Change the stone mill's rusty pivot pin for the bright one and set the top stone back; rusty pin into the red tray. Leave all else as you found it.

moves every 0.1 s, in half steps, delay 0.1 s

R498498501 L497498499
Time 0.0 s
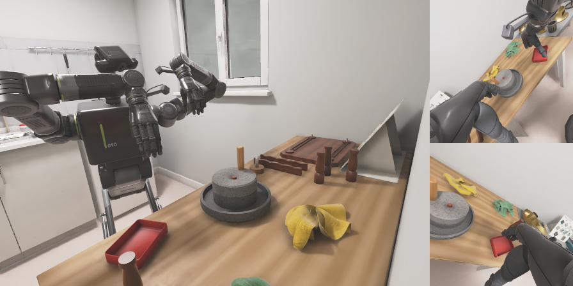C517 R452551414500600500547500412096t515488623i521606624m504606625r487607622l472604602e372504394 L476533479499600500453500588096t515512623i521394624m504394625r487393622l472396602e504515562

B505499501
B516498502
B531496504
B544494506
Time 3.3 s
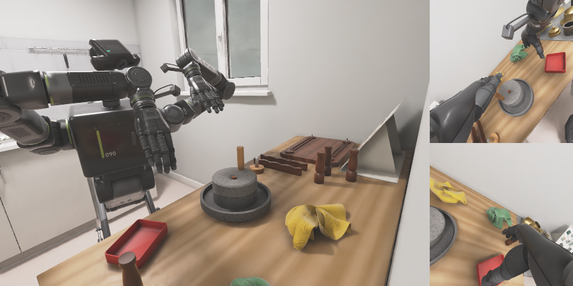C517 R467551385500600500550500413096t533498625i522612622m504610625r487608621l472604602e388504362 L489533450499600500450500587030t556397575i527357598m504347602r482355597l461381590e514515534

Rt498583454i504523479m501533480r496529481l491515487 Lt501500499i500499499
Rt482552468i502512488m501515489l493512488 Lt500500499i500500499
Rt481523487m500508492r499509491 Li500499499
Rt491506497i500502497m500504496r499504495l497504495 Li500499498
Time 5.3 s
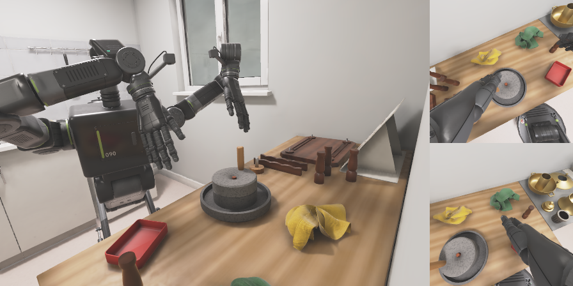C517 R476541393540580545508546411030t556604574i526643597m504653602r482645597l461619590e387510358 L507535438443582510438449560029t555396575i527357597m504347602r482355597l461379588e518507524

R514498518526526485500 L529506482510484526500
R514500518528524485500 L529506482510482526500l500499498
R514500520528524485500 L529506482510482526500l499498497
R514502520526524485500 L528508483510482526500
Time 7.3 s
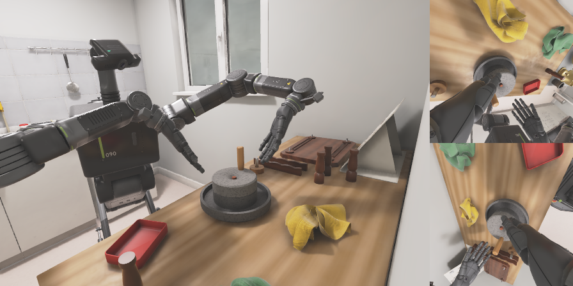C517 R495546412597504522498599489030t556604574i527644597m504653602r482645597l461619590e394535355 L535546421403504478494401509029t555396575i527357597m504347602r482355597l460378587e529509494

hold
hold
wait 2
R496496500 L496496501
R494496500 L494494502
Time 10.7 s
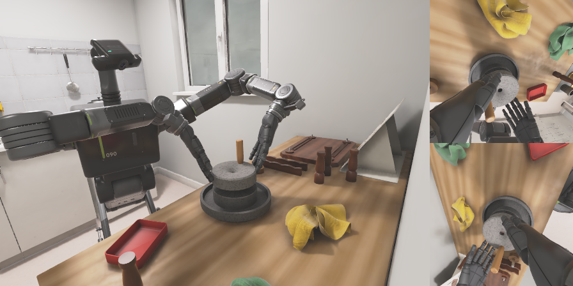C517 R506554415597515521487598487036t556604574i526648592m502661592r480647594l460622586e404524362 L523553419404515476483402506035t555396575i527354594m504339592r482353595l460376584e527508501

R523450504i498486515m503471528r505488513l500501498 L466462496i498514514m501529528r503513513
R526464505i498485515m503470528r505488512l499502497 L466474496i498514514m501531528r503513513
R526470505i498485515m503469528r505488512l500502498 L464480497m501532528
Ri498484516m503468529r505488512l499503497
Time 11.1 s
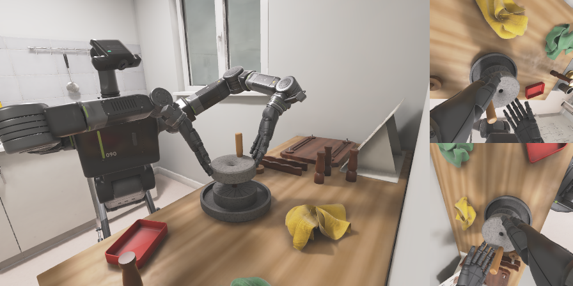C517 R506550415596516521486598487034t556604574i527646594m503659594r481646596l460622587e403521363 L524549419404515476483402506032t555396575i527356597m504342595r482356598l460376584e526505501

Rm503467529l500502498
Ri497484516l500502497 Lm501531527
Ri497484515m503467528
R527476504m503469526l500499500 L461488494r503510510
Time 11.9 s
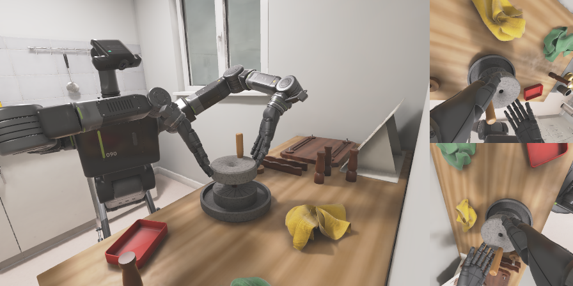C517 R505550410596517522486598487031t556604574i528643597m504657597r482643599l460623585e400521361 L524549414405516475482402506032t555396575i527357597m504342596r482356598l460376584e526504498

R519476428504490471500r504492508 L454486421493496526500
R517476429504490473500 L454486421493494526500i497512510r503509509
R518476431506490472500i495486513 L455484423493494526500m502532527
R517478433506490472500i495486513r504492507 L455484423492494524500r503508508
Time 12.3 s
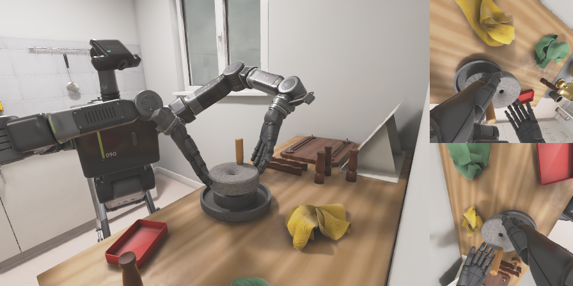C517 R504550393595516528487598487031t556604574i528642598m505657598r482643599l460623585e392525355 L523549399406515469482402505031t555396575i527358598m504343597r482357599l460376584e526502487

R515482434507490474500r504493507 L454488421492496524500i496513511
R515486434507490474500i495487512 L454494419492496524500r503507507
R517498438507490474500i495488511r504494506 L454504421492496524500m501532526
R518512446505490474500r504494506 L455516428490496523500i497512511m501532526r503506506
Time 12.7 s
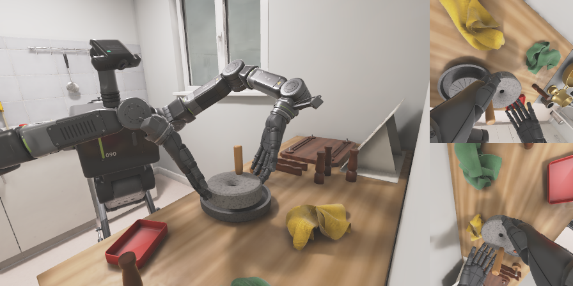C517 R502551377593515533489598487030t556604574i527642599m505656598r483643599l460623585e385531352 L522550385408515464483402504030t555396575i527359598m505343598r482357600l460376584e525501474

R517524457508492476500i495489510 L455528434490496523500r503505505
R519532465508492476500m501471525r503494506 L457538439489496521500i497511511e514552454
R519540471508492476500i495490509r503494505 L456544442491498521500r503504504e513558452
R518542476r503495505 L457546446491498521500i497510510
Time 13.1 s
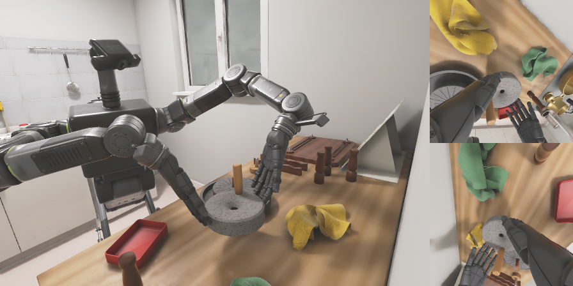C517 R501561364592515537490598486030t556604574i527642599m505656598r483644599l460623585e383539350 L521560373410514460483402504030t555396575i526359599m504344598r483358601l460376584e526505465

R519542488508494476500m501469525 L457546457i498509509r503503503
R520536501i495491508m501469526r503495506 L460542468i498508508
R520524514508496477500r503495505 L460530479491502521500r503502502
R521510520i495492508m501468526 L463518487r502502502
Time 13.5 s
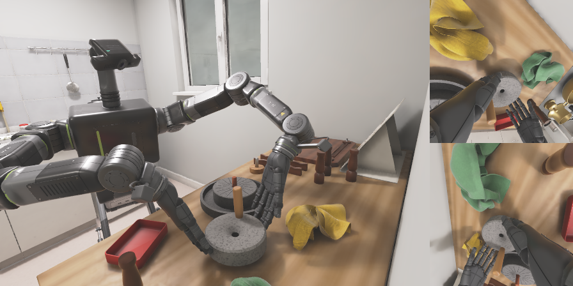C517 R501574357591514539491599486030t556604574i527641599m504656598r483644599l460623585e381548350 L520573367410514458483401503030t555396575i526358599m504344598r483358601l460376584e527513458

R514498518i495492507r503496504 L471504492i498508508r502501501
R507490512i495493507 L483494494i497508507
R498482505 L494488496m502531525r501500500
R487480499i497495505r502498502 L506486500i498506506r500499498
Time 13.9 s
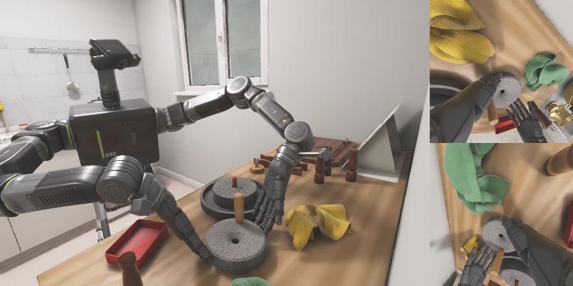C517 R500577357591512539492599486028t556604574i525639602m503654601r484642601l460623585e380551350 L521576367410512458485401504028t555396575i526360601m503346601r485358601l460376584e528516456

R474474495i499498502m503472521r500500499 L517478506i499505504r498497497
R464466490i501502498m503474518r498504496 L526468511i501498498m502526518r498497497
R471442492i503506494m503482512r497504496 L520444512i502493493m501522515
R481422495i504506493m501496503r498503497 L512424508i502493493m500514508
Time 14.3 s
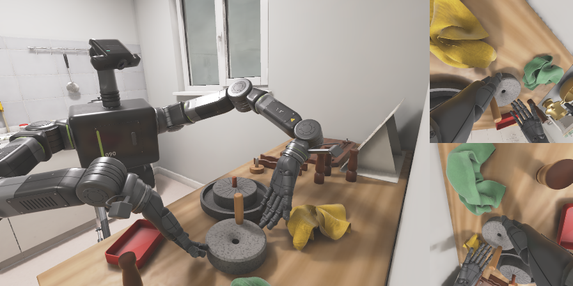C517 R494572354591507540498599488015t556604574i523637603m506630621r484643599l460623585e373552349 L527572369409507459489401506015t555396575i525363604m506369620r483355598l460376584e528519456

R489428498i503505495m499520486 L508428505i501495495m499485491
R491448499m498521485e499474496 L506448504m498476484
R493470498m498516486 L501470502m498479485
Rm499509491 Lm499490491
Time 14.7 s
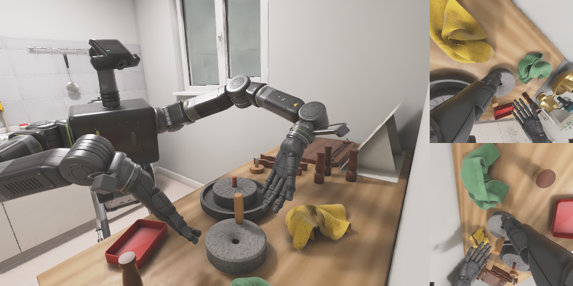C517 R492560354591504540500599489027t556604574i527644597m505647609r483645598l460623585e371547348 L529560370409505459492401507025t555396575i526357597m505356612r483355598l460376584e528515458

R496494501i500500499 Lm500495494
L496494501m500496495
Ri500500499 Lm500496496
hold
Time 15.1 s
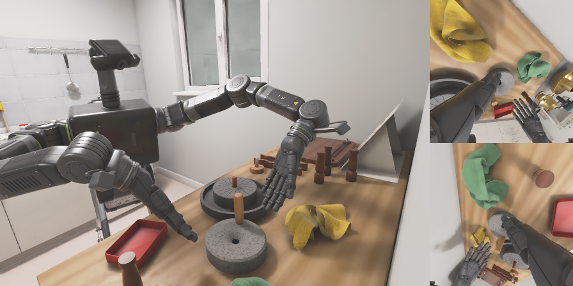C517 R492559353591504540500599489030t556604574i527643596m504653602r483645598l460623585e371546348 L529559370409504459492401507029t555396575i526357597m504348604r483355598l460376584e528515458

Ri500500501
Rt503498501i500498503
Rt519481512i499490511m500494506r500491508l500499502
Rt521453530i498478519m501483514r502453523l502482514
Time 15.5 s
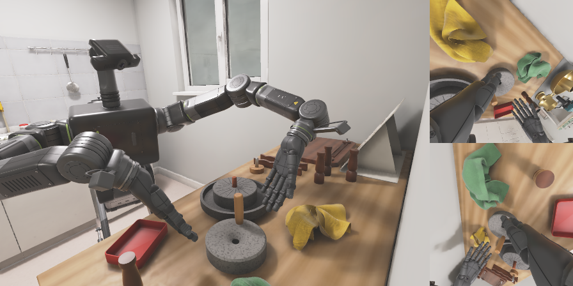C517 R492559353591504540500599489030t558602575i527642599m504653603r483644598l460623585e371546348 L529559370409504459492401507030t555396575i526357597m504346602r483355598l460376584e528515458

Rt499425544i498471521m502466520r505410504l511439515
Rt455412538i498474516m502465516r507413464l517422484
Rt446431519i499484508m501476508r505451447l513444460
Rt461462503m500487502r502488465l511480465
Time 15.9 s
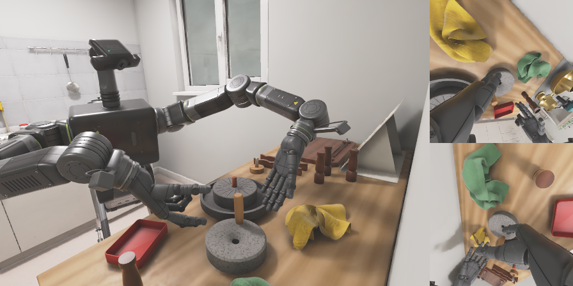C517 R492559353591504540500599489084t547514625i524611622m506615625r489544588l471545587e371546348 L529559370409504459492401507030t555396575i526357597m504346602r483355598l460376584e528515458

Rt484483497m500494500l504498486
Rt493493498r500499497l502500494
Rt493497499l501500498
Rl500500498 Lt501500500m500498498
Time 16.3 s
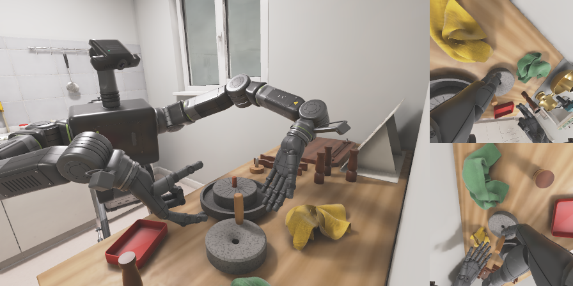C517 R492559353591504540500599489096t519488623i524606624m506607625r490540566l479539561e371546348 L529559370409504459492401507030t555396575i526357597m504346602r483355598l460376584e528515458

Lt511507504i500505505m500501500r500502502
Lt523532520i499515515m501512511r500520515l501509509
Rl500500499 Lt513562538i498523520m502526518r503571519l507544521
Lt479584544i498530520m502537517r507596484l516576501
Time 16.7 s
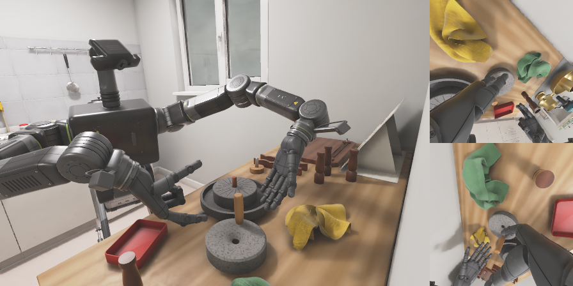C517 R492559353591504540500599489096t515488623i524606624m506607625r490540566l478539560e371546348 L529559370409504459492401507039t573415587i526366607m505356612r483370610l461383591e528515458

Lt442584528m501533509r507574450l517569467
Lt448555510i499513506l505537459
Lt473526499l506507474
Lt493510497r500500494l504500494
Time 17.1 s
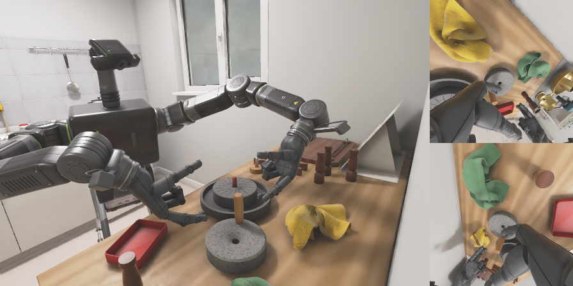C517 R492559353591504540500599489096t515488623i524606624m506607625r490540566l478539560e371546348 L529559370409504459492401507096t523507625i524393624m506393625r490460569l477461565e528515458

R499498503500498500500t500502501i500492502m500497500 L497498503t494497500i500507501m500504500r500500498l502500496
R501498508493492498500t500508501i500487501m500491500 L499498515500500496500t494490500i500512501m500509500
R504498516484486498500t500511501i500485501m500488500 L503500531502502489500t496484501i500514501m500513500
R508498525478480498500t500513500i500489500m500488500 L506500547504504481500t499487500i500513500m500513500
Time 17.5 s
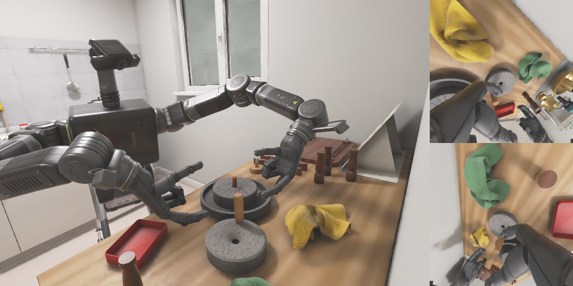C517 R492559354590505544501599486089t515494624i524595625m506600625r490540566l478539560e371546348 L529559372409506459490401507086t515503624i523404625m506400625r490460566l479461560e528514459

R512500530475474497500t500512500i500488500m500488500 L505500558506506476500t500487500i500512500m500512500
R512500530473472498500t500513500i500488500m500488500 L507500562505506474500t500489500i500512500m500512500
R511500528473472496500t500514500i500489500m500488500 L506502564506506472500t500489500i500512500m500512500
R511500528473474496500t500512500i500488500m500488500 L506502566506506472500t500490500i500512500m500512500
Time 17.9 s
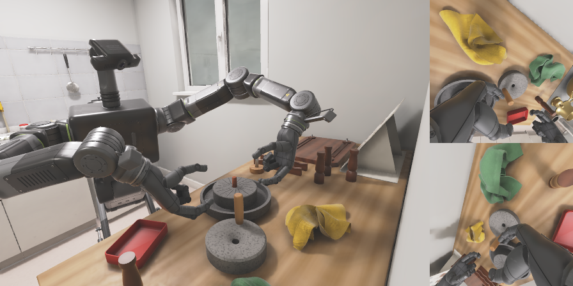C517 R494560361581512558507595469057t515510624i524579625m506584625r490540566l478539560e376546348 L531561384410523463474404504054t515487624i523420625m506416625r490460566l479461559e528508469

R512500530473474496500t500510500i500495500m500488500 L506502566507506474500t500491500i500505500m500512500
R512498532471472498500t500509500i500494500m500490500 L506502566505506474500t500492500i500505500m500506500e489470549
R512500532471472498500t500502500m500495500 L506502564505506474500t500498500i500504500m500505500e487472548
R512500530473472496500t500503500m500497500 L506502564506506472500t500501500i500501500m500501500
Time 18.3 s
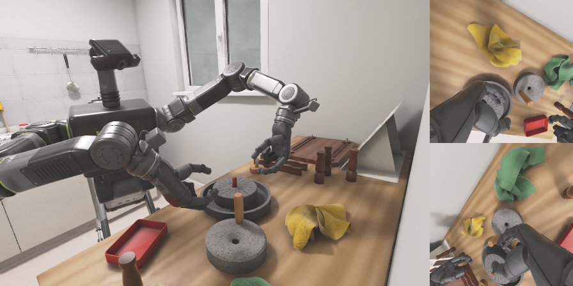C517 R497561367568524569517587453032t515523624i524570626m506570625r490540566l478539560e381544350 L533563398415541468456410502032t515476624i523430625m506429625r490460566l479461559e526502481

R512500530473474496500i500498500 L506502564506506472500t501493498i500504499m500505499r500500499
R512498532473474496500t500510498i500495499m500495499r500501498l501501498 L506502564506508472500t500498500i500501500m500502500r500499500
R513498534471472498500t500501500i500499500m500499500r500501500l501500500 L506502564507508474500t500495499i500503499m500502499
R512498532473472498500t500499500i500502500m500501500r500500501 L506504564505506474500t501490498i499506499m500505499r500499498l500499498
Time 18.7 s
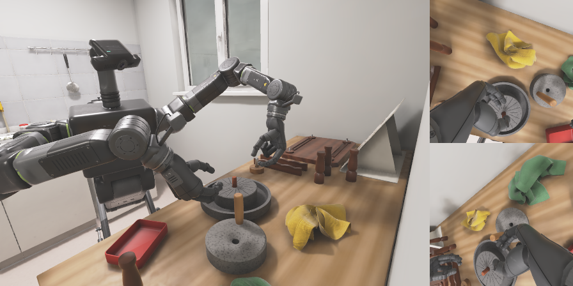C517 R499562374555536575530575442023t515528624i524566625m506566625r490540565l479539559e386542351 L535565411423558474440420500026t515473624i523433625m506432625r490460566l479461559e523497493

R512498532473474496500l500500501 L506504564505506474500t500502501i500499501m500499501r500500501l500499500
R510500532473474496500 L503504563507506474500l500500501
R510498532473474498500 L503504563507506474500i501496501
R513500534473474498500 L505506562507506474500m500499500e469478542
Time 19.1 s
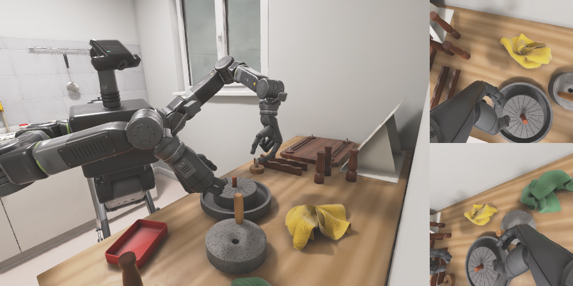C517 R502563381541550576544562435028t515525624i524569625m506568625r490540566l479539560e392539354 L537567425434572479426433500026t515474624i523433626m506432625r490460566l479461559e519494504

R513500534473472496500 L506508564507506474500
R513498534473472496500 L503510563506506472500
R511500534471472496500 L503512563506506472500
R511500534471474496500 L503510563507506474500
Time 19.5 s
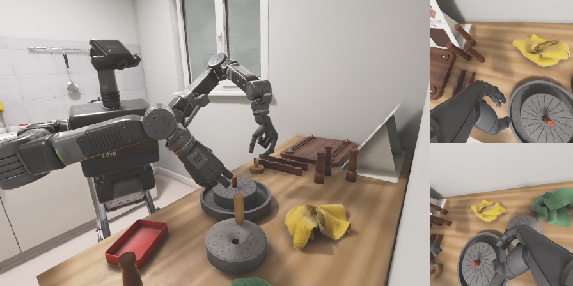C517 R504564387527564572559548435028t515525624i524569625m506568625r490540566l479539560e398537357 L539570438449585485414448501028t515475625i524432626m506432625r490460567l479461560e511490514

R511502534473474498500 L505512562505506474500
R511502534473472498500e530476521 L503514563507506474500e467494541
R511504534473472498500e526464522 L503516563507506474500e475512551
R511504534473474496500e524466523 L504516561507506474500e477518552
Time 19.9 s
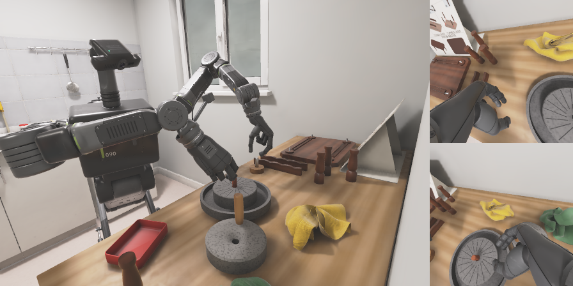C517 R507565394515577561572534440028t515525624i524569625m506568625r490540566l479539560e404533361 L541573452465593491406465503028t515475625i524432626m506432625r490460567l479461560e503487522

R511504534473474496500 L504518559505506474500e474518549
R511506534473472496500 L504518561506506472500e471516546
R510506532473472496500 L504520559506506472500e468510538
R509508533473474496500 L503520557507506474500e471512537
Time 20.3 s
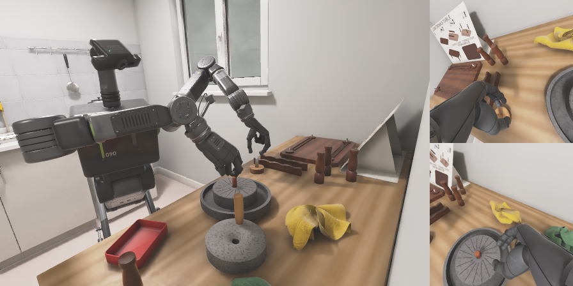C517 R509567401506588547584521450028t515525624i524569625m506568625r490540566l479539560e409527366 L543578465483598496402483506028t515475625i524432626m506432625r490460567l479461560e497491532

R509510533473474498500 L501518553506504476500e474520538
R509510535473472498500 L501514540504504481500e480518531
R509512535473472496500 L500510528504502488500
R509512533473474496500 L499504515
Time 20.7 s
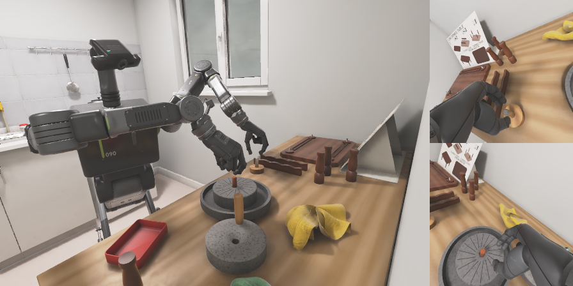C517 R511570407501596530593510465028t515525624i524569625m506568625r490540566l479539560e414526370 L544582475498600499400498509028t515475625i524432626m506432625r490460567l479461560e492494540

R509514533473474496500e527504526 L498500505501500497500
R508514531473472498500
R508514531473472498500
R506508526478478498500
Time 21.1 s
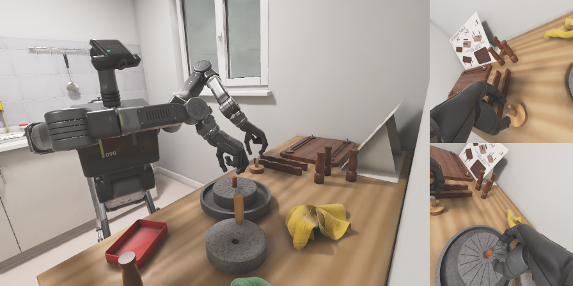C517 R513573413499599510598503483028t515525624i524569625m506568625r490540566l479539560e418525375 L544582476500600500400500509028t515475625i524432626m506432625r490460567l479461560e491494541

R504506520484486498500
R502502510490492497500
hold
hold
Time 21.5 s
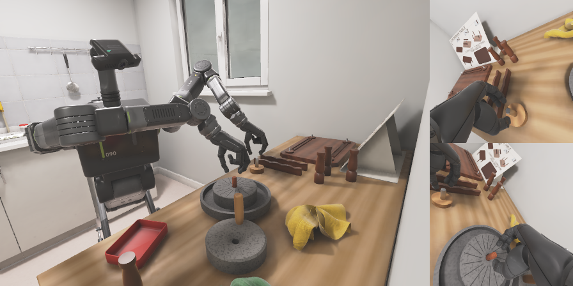C517 R515575416500600500600500492028t515525624i524569625m506568625r490540566l479539560e421524379 L544582476500600500400500509028t515475625i524432626m506432625r490460567l479461560e491494541

hold
R498498501
L500498500
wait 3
R496518500 L500518500
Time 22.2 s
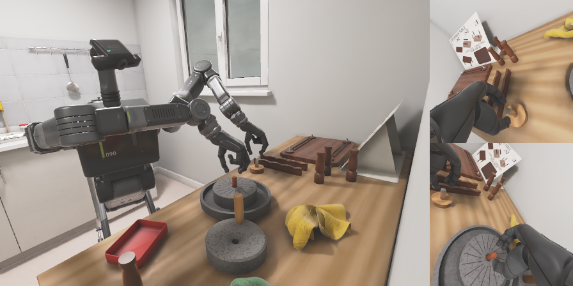C517 R515575416500600500600500492028t515525624i524569625m506568625r490540566l479539560e421524379 L544582476500600500400500509028t515475625i524432626m506432625r490460567l479461560e491494541

R496538500 L502536499
R497548499e505540496 L504544499
R499540498e507546497 L504538499
R497524499e503536497 L502522499
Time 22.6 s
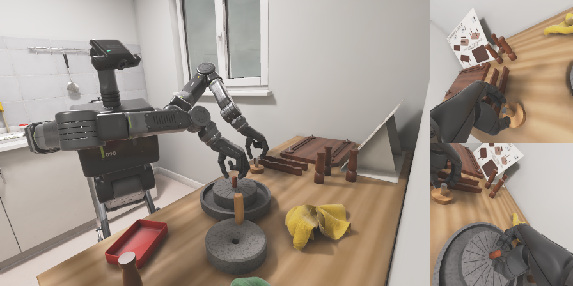C517 R515581416500600500600500492028t515525624i524569625m506568625r490540566l479539560e421528378 L545589476500600500400500509028t515475625i524432626m506432625r490460567l479461560e495498540

Re503514501
hold
Rt500502500i500497500m500498500 L496498500t500495500i500504500m500503500
Rt500504500i500495500m500495500 Lt500493500i500507500m500505500
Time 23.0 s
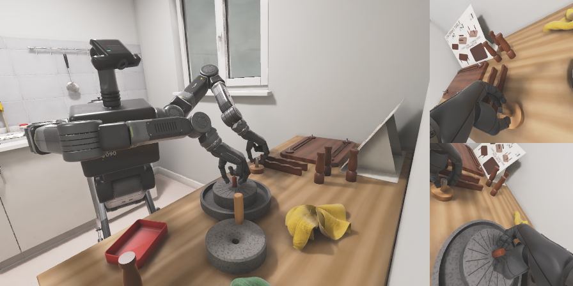C517 R515585416500600500600500492028t515525624i524569625m506568625r490540566l479539560e421533377 L545592476500600500400500509028t515475625i524432626m506432625r490460567l479461560e498500540

Ri500495500 Li500507500m500505500
Rt500503500i500495500m500495500 Lt500494500i500507500m500505500
R498498501t500503500i500495500m500495500 Lt500495500i500507500m500505500
Rt500503500i500495500m500495500 Lt500494500i500507500m500505500
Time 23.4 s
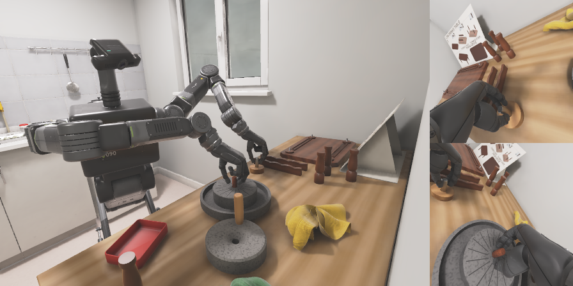C517 R515585416500600500600500492019t515529624i524563625m506563625r490540566l479539560e421533377 L545592476500600500400500509014t515468625i524440626m506437625r490460567l479461560e498500540

Rt500503500i500495500m500495500 Lt500499499i500504499m500505499
Rt500503500i500495500m500495500 Lt500494498i499504498m500502499r500500499
Rt500503501i500499500m500501500 Lt501488496i498505498m500503498r500500497l500500498
Rt500501500i499498499m500498499 Lt502483494i498506497m500505497l501500497
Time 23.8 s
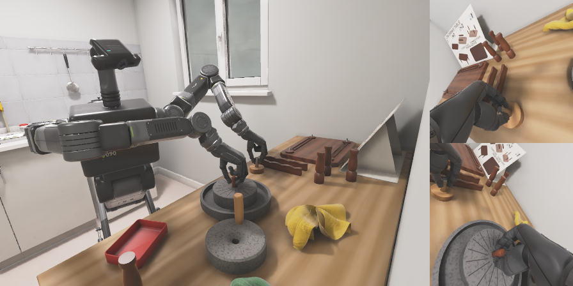C517 R515585416500600500600500492011t516532624i524558626m506558626r490540566l479539560e421533377 L545592476500600500400500509009t515467625i524445626m506441626r490460566l479461560e498500540

Rt500507498i499495498m500496498r500500498l500500499 Lt502483495i498507498m500507497r500500497
Rt501511496i499493497m500492497r500500497l501500497 Lt502485495i498508497r500500497l501499497
R497494499t501509497i499494498m500495498r500500497 L498494501
R497478499r500500497l501501497 L498480501r500500497l500500498
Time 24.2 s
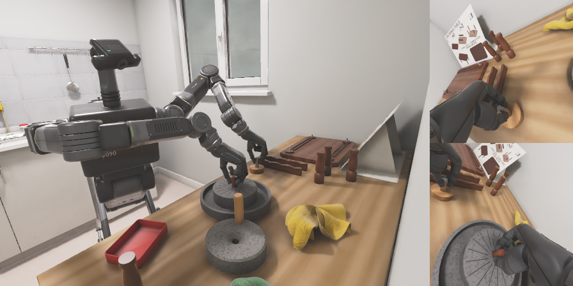C517 R515585416500600500600500492009t515533624i524557625m507557625r490540565l479539559e421533377 L545592476500600500400500509007t515464624i524444626m506440625r491460562l479461556e498500540

R498458501r500500497 L498464501l500500498
R496450501r500500497l500500498 L498460501r499500497l500500498
R496454501r500500497l500500498 L498464501t500486495i499505498m499509496l500499498
R497472499t501510497m499495498l500500498 L498476501
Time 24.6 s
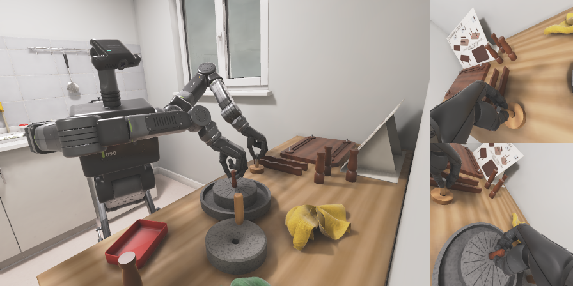C517 R515578416500600500600500492009t516533624i524556625m507557625r490540561l479540555e421529378 L545587476500600500400500509005t516463624i523447625m507440626r490460559l479460554e494497540

R499486498t501511496i499494498m499494497r500501497l500501498 Li500501500m499510495r500499498l500499498
Rt501513496m499493497l500501498 Lt498489496i499503499m500510495
Ri498493498r500501498l500501498 L497496499
Rm500493497r500501499 Lt498490497r500498499l500499500
